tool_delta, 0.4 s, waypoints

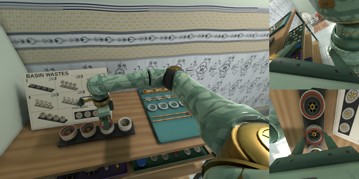R -139 424 364, 0 100 0, -36 0 93, 61. L -141 523 9, 84 45 30, -6 63 -77, 110. Base. Head -43 33. Camera 504, 0 54 84, 100 0 0

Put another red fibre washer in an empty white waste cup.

R499500506500500500495 L500500500 B500500500
